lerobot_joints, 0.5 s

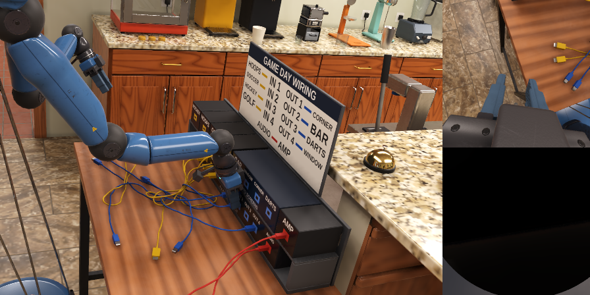R joints -3 27 65 -1 -73 3, 670 -189 860, 33 0 -94, 0 -100 0, 14. L joints 57 2 118 40 -112 -65, 382 440 992, 52 -29 -81, -46 -89 2, 34. Torso joints 738. Base. Camera 79 -1300 1662, 38 81 -44, 92 -36 14
{"right_j1.pos": -2.9, "right_j2.pos": 27.2, "right_j3.pos": 64.8, "right_j4.pos": -1.1, "right_j5.pos": -72.5, "right_j6.pos": 3.2, "right_grip.pos": 15, "left_j1.pos": 56.9, "left_j2.pos": 2.4, "left_j3.pos": 118.5, "left_j4.pos": 39.6, "left_j5.pos": -112.2, "left_j6.pos": -65.2, "left_grip.pos": 36, "t1.pos": 737.6, "forward.pos": 0.0, "left.pos": 0.0, "turn_left.pos": 0.0}

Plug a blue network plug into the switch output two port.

{"right_j1.pos": -3.0, "right_j2.pos": 27.6, "right_j3.pos": 64.0, "right_j4.pos": -1.1, "right_j5.pos": -72.0, "right_j6.pos": 3.2, "right_grip.pos": 30, "left_j1.pos": 56.8, "left_j2.pos": 2.5, "left_j3.pos": 118.3, "left_j4.pos": 39.5, "left_j5.pos": -112.1, "left_j6.pos": -65.2, "left_grip.pos": 36, "t1.pos": 737.6, "forward.pos": -0.3, "left.pos": 0.0, "turn_left.pos": 0.0}
